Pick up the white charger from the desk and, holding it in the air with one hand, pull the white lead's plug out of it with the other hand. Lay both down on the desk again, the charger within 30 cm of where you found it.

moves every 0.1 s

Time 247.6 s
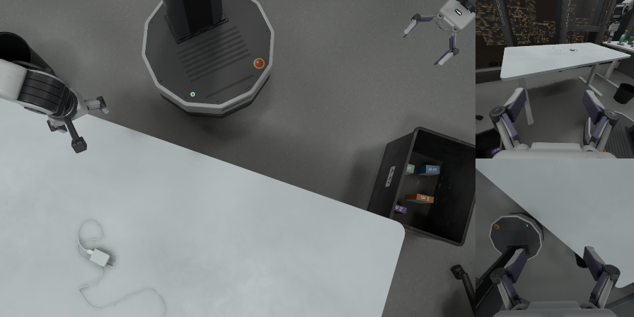C582 R413735305500600500410500456096e348643331 L615728346432519429428499569096e628645400

R499499501 L500499501
R498499500
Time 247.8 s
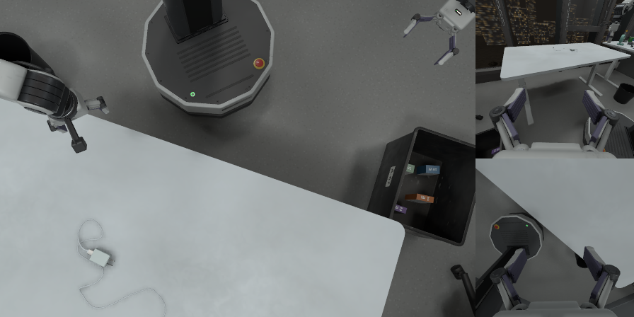C582 R413735305500600500410500456096e349642330 L615728346432519429428499569096e628645400

R496501493498501500500
R494504480494504499500
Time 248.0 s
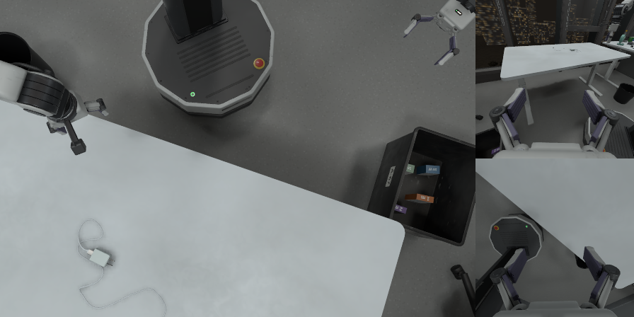C582 R412736303500600499410500457096e349642330 L616728346432519429428499569096e628645400

R489507465490505498500 L499499501
R485508450486506497500
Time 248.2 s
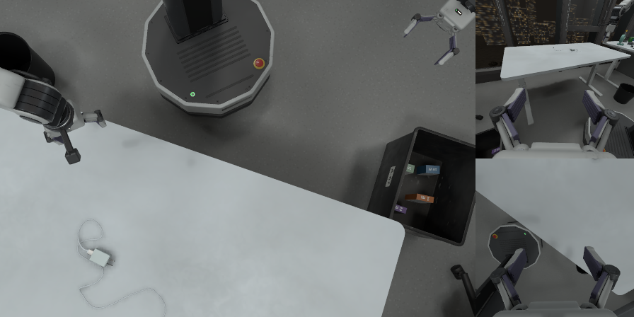C582 R411737297501600494408498460096e350640328 L616728346432519429428499569096e628645400

R480507437483506497500
R476504426479504497500
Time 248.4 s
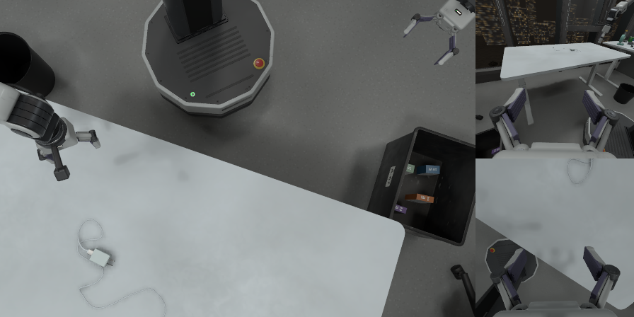C582 R406739282503598480406495465096e352638326 L615728346432519429428499569096e628645400

R476500419477500496500
R476494415476496495500
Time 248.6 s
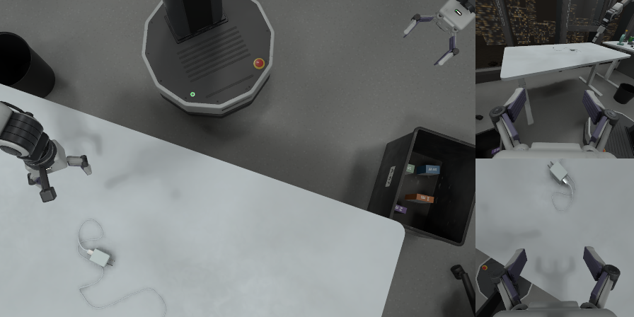C582 R401739265505594465406493466096e355633322 L615728346432519429428499569096e628645400

R480487417478490495500
R486482422480485495500
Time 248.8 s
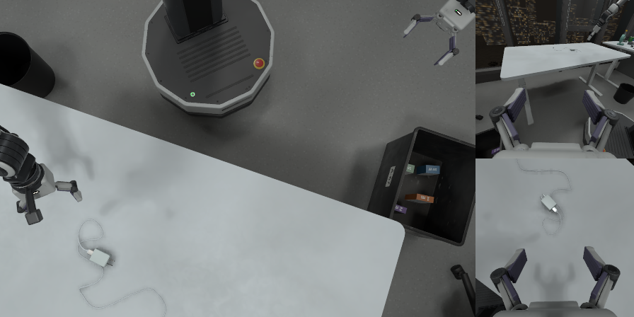C582 R397737249512588453409491460096e360630317 L615728346432519429428499569096e628645400

R494479431485480495500
R501479444490477496500
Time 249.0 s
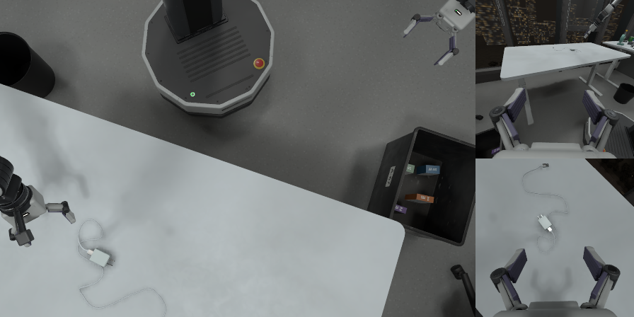C582 R397735238519584448413490452096e367627311 L615728346432519429428499569096e628645400

R507480456495475498500
R510483470500474500500
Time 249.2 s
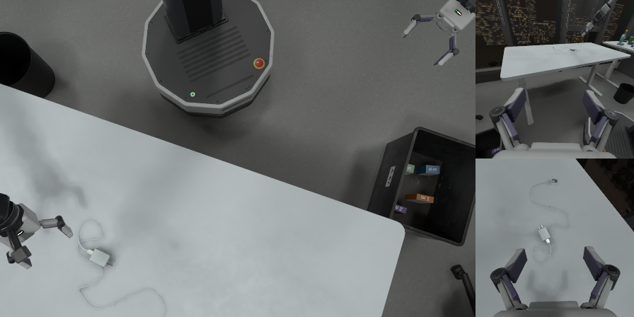C582 R399731227531581451425489435096e373626306 L615728346432519429428499569096e628645400

R512487481505475502500
R512491490508477503500
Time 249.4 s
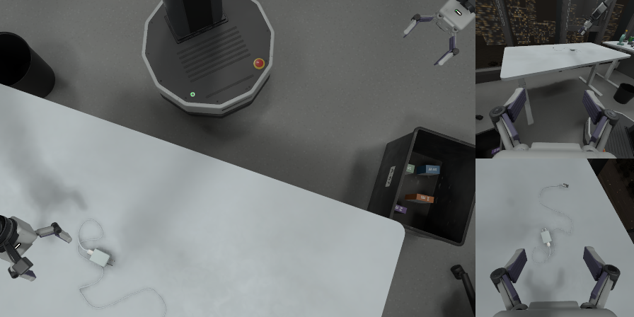C582 R401729223538584460438491422096e380626302 L615728346432519429428499569096e628645400

R511495496510481505500
R509497501510485505500
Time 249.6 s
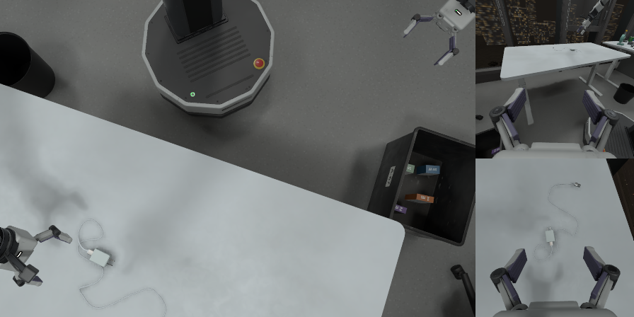C582 R403728223539587471448495415096e386628298 L615728346432519429428499569096e628645400

R506498503508488505500
R504498503506492504500
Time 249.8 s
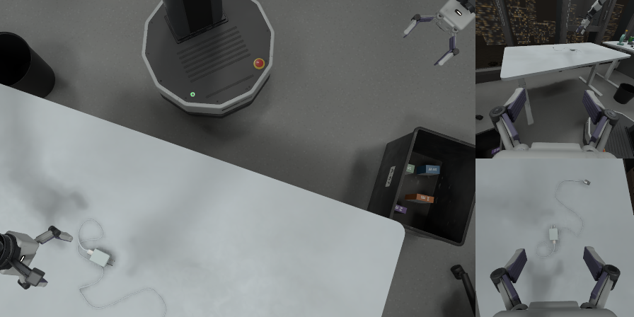C582 R404728223538590479455498411096e390629296 L616728346432519429428499569096e628645401

R502498503504496502500
hold
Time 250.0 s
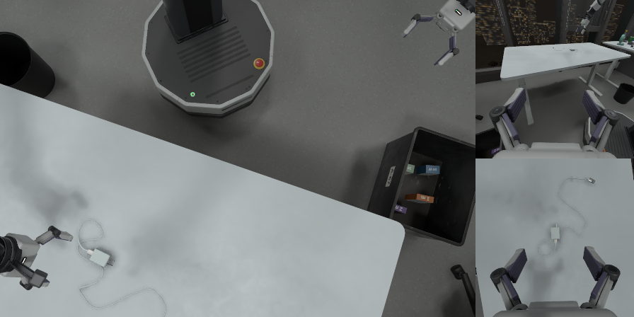C582 R405728223538591482457500410096e392629295 L615728346432519429428499569096e628645401

hold
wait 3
R500497502
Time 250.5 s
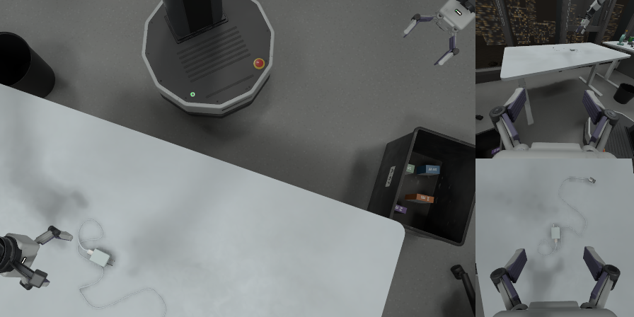C582 R405728223538591482457500410096e392629295 L615728346432519429428499569096e628645401

hold
hold
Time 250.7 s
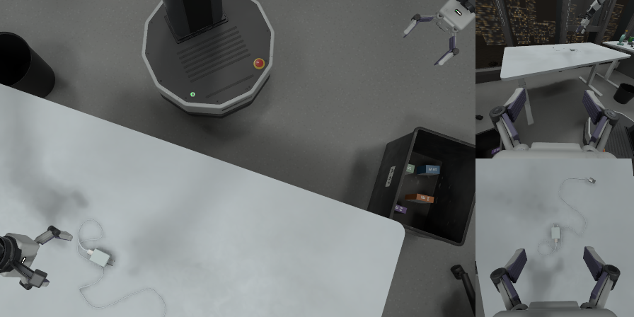C582 R405727223538591482457500410096e392629295 L615728346432519429428499569096e628645401

hold
R500500502 L500500501
R500504502e503507498 L500504501e499506498
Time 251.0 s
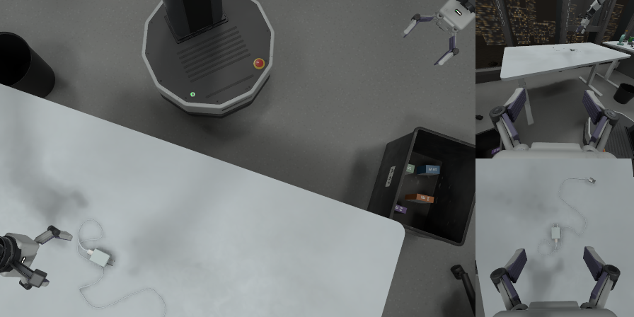C582 R405727224538591482457500410096e392629295 L615728346432519429428499569096e628645400

R500510502e503514498 L500510501e499513498
R499518501e503521498 L499518501e499521498
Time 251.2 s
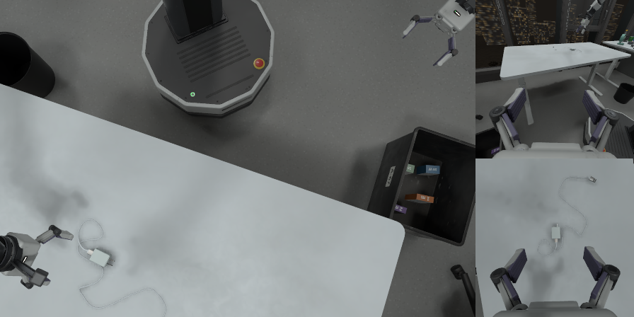C582 R404729224538591482457500410096e392631295 L615729346432519429428499569096e628647400

R500524501e505527497 L500525501e498527496
R500527501e505529497 L500527501e498530495
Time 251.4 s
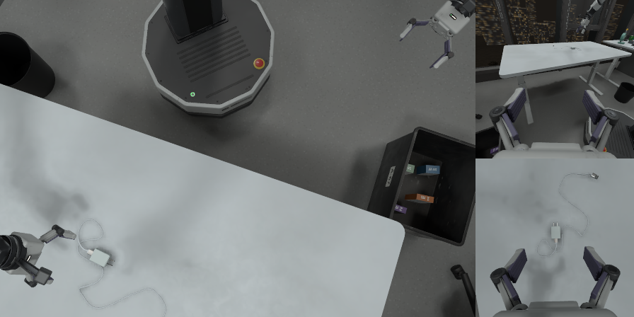C582 R404733224538591482457500410096e392636295 L615733346432519429428499569096e628651400

R500525501e505527497 L500526501e498528496
R500521502e503524498 L500521501e499524498
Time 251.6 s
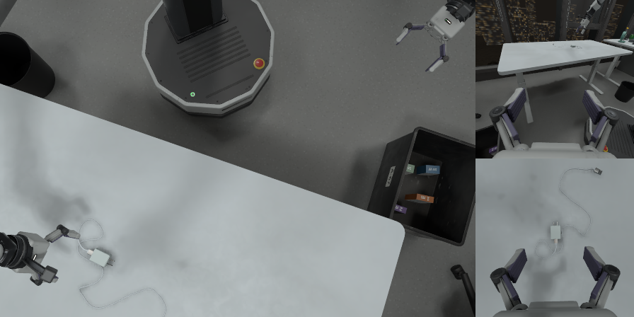C582 R404740223538591482457500410096e392641295 L615740346432519430428499570096e628657399

R500518502e502522499 L500519502e499522499
R500518502e503523499 L500519502e500522499
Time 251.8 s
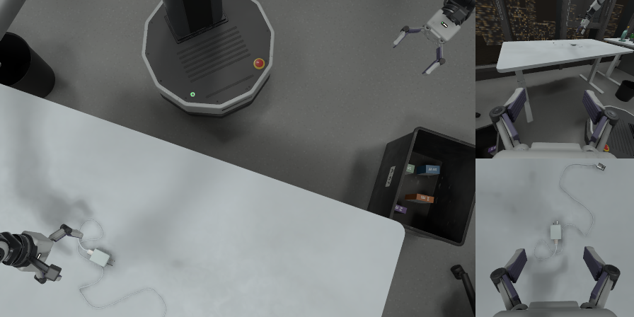C582 R405744224538591482457500410096e392645295 L615744346432519429428499569096e628661400

R500520501e503524498 L499521501e499523498
R500522501e503525498 L500522500e499524497
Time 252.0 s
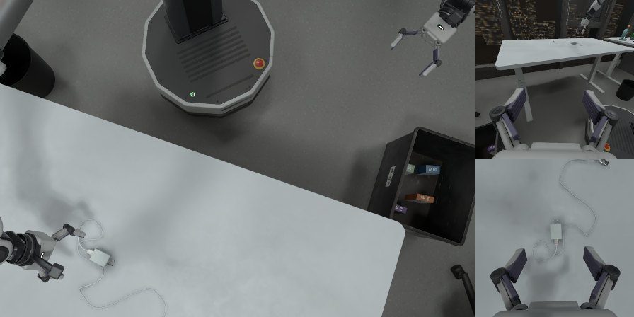C582 R404747224538591482457500410096e392649295 L615748346432519429428499569096e628665400

R500521501e503524499 L500521500e499523498
R499518501e502523499 L500519501e500522500
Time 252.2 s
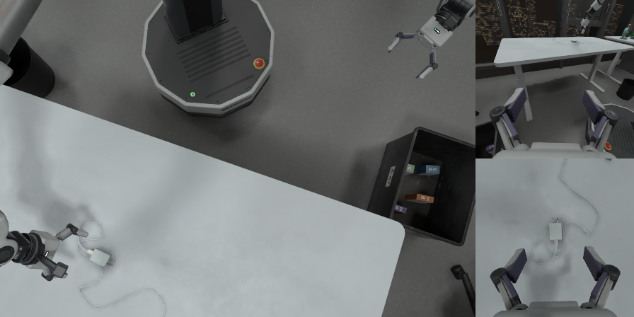C582 R405753224538591482457500410096e392654295 L615753346432519429428499569096e628670399

R500513502e500519500 L500514502e501517502
R500507502e501512500 L500507502e500510502
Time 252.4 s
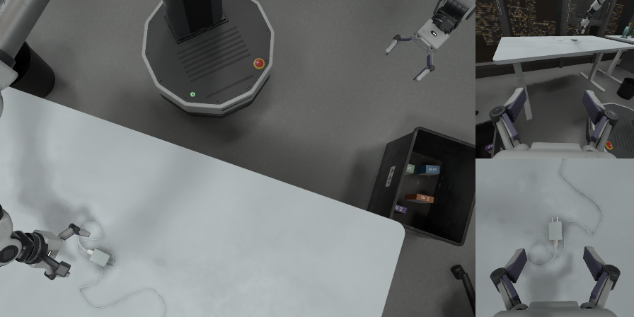C582 R404756224538591482457500410096e392657295 L615757346432519429428499569096e628673400

hold
hold
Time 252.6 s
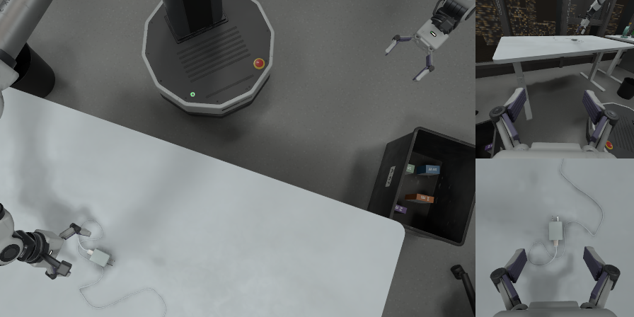C582 R404756224538591482457500410096e391658295 L615757346432519429428499569096e628674401

hold
hold
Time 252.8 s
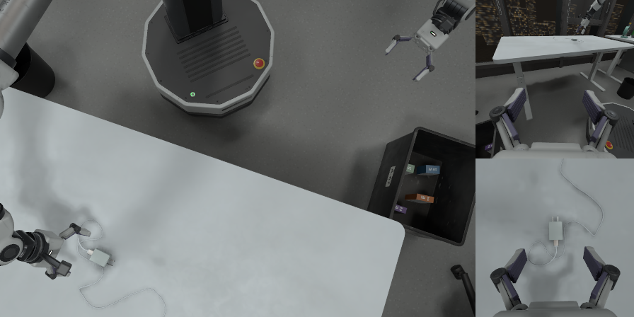C582 R404757224538591482457500410096e391658295 L615757346432519429428499569096e628674401

R500499501
R500500501500500500468
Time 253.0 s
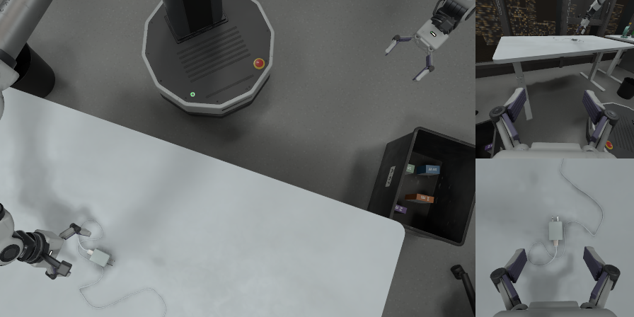C582 R404757224538591482457500410096e391658295 L615757346432519429428499569096e628674401

R503503499
R506508497
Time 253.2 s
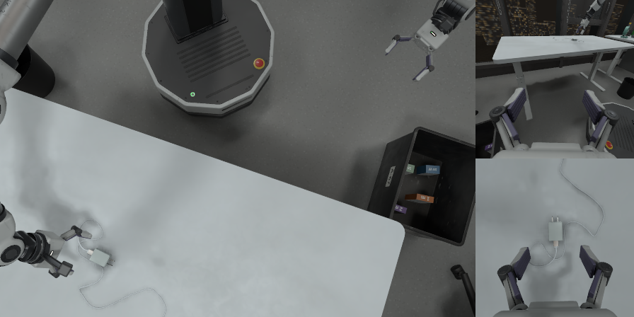C582 R405758223538591482457500410076e392659295 L615757346432519429428499569096e628674401

R510514495500499501500
R513519493
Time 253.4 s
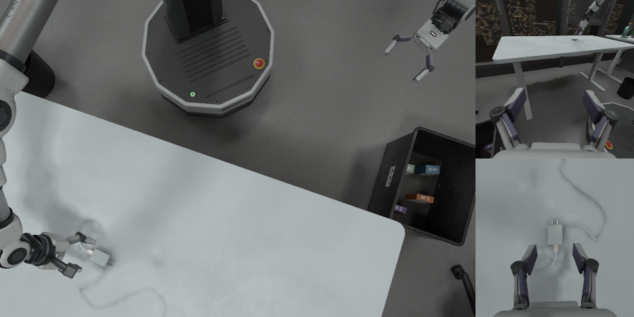C582 R407761222537591483458500409064e395661293 L615757346432519429428499569096e628674401

R516522492
R515521494
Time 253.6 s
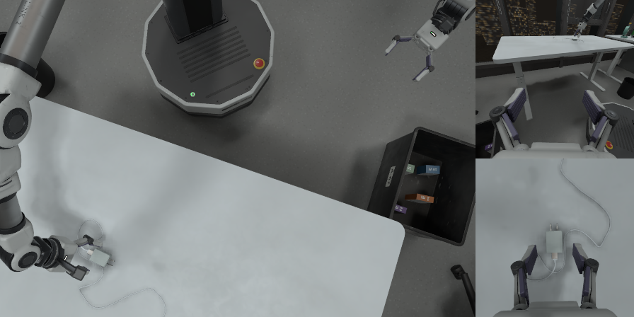C582 R411766220537591483458501409064e400666291 L616757346432519429428499569096e628674401

R513517496
R509512497499500499500
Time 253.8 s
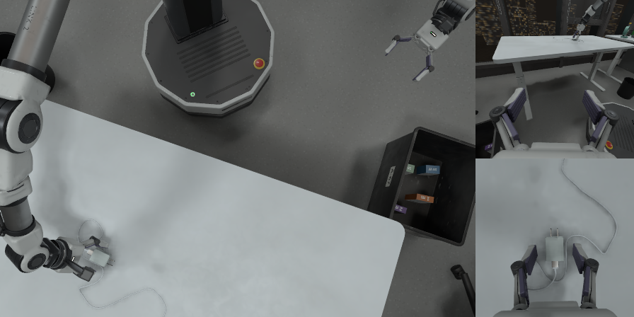C582 R412768219537591483458501409064e403670290 L615757346432519429428499569096e628674401

R506507499
R503504500
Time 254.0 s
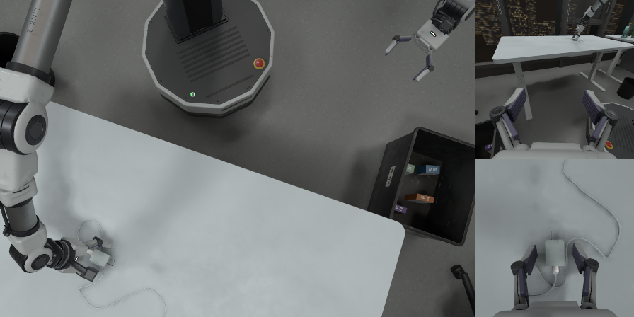C582 R414770219538591483458500409064e404672289 L615757346432519429428499569096e628674401

hold
hold
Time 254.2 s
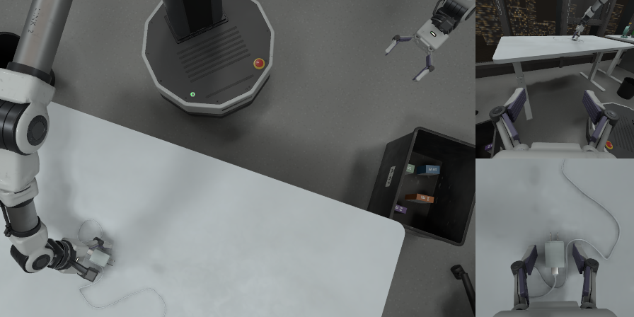C582 R414771218538591483458500409064e405673289 L616757346432519429428499569096e628674401

hold
R500499502500500500460 L499500501500500500460
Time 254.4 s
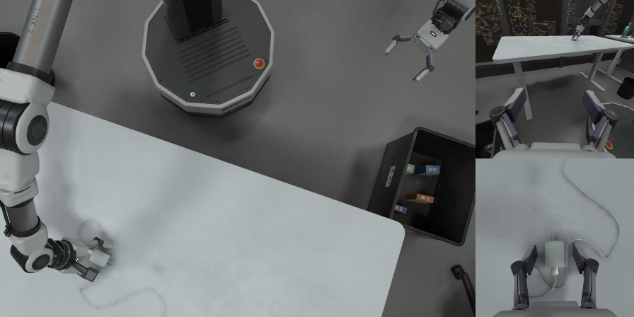C582 R414771218538591483458500409064e405672289 L616757346432519429428499569096e628674401

R500499502500500500460 L499500501500500500460
R500499501500500500460 L500499501500500500460
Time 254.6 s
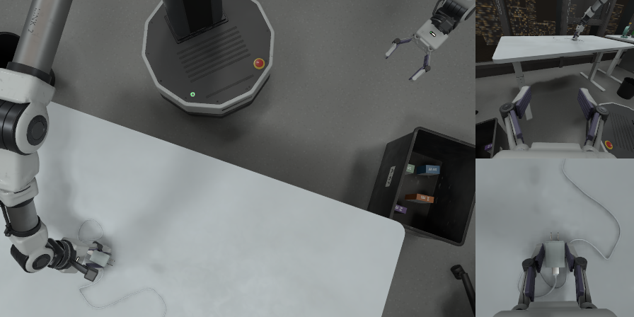C582 R414771218538591483458500409034e405672289 L615757346432519429428499569070e628674401

R500499501500500500460 L500499500500500500460
L500499500500500500470
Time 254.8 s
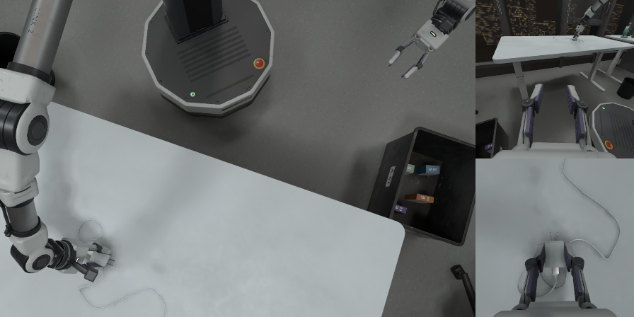C582 R414771218538591483458500409033e405673289 L615757346432519429428499569039e628674401

hold
hold
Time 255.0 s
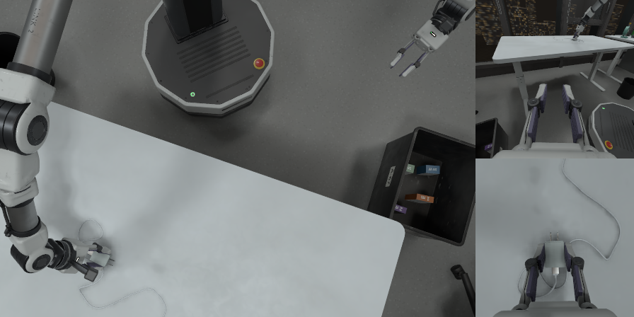C582 R414771218538591483458500409033e405673289 L615757346432519429428499569028e628674400

hold
R500498501 L499499500
R501494501 L496499495501500501500
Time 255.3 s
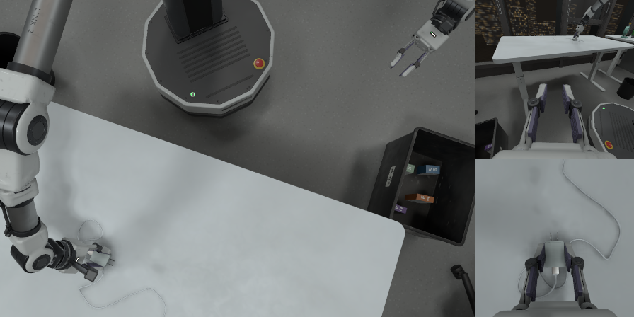C582 R414771218538591483458500409033e405672289 L615757345432519429428498569028e628674400

R504489502 L492498488504499502500
R509483502500501499500 L487497478507499504500
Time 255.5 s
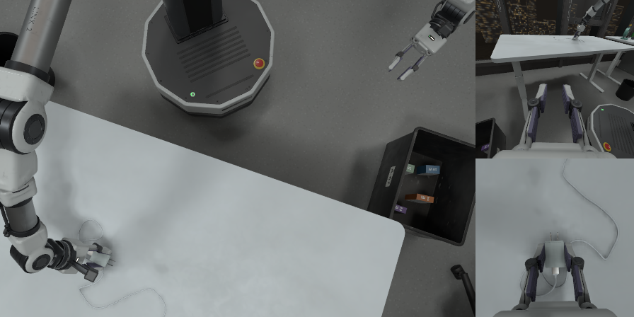C582 R415768218538591483458500409033e404671289 L613757342432520430428495569028e627673399

R516480502502503498500 L482495471509498505500
R526480503503506497500 L477494463511498506500
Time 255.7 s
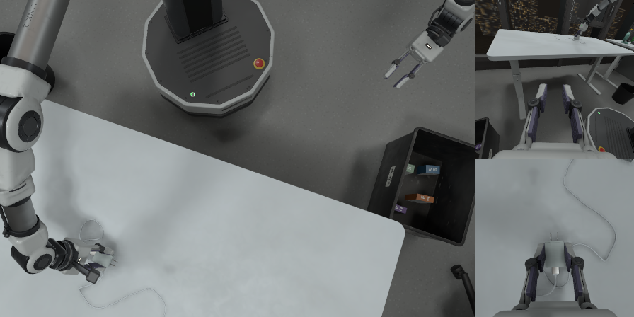C582 R418765219538591483456501410033e405667290 L611756338432521430427489568028e625671394

R537484504505509495500 L475493459513497506500
R546488505506512493500 L474493458514497506500
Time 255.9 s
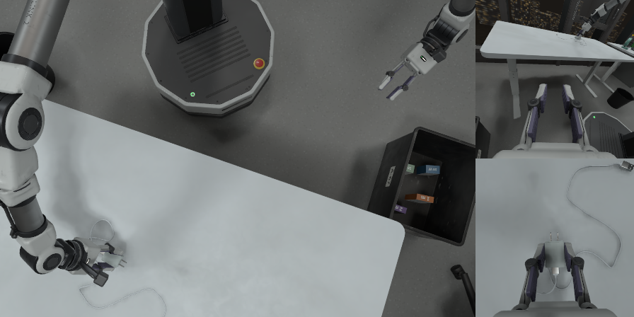C582 R427762219541590483449507414033e407663289 L604755327432526431427478565028e622669388

R551492505508515492500 L473493459514497506500
R554493506508516491500 L472493459513496506500
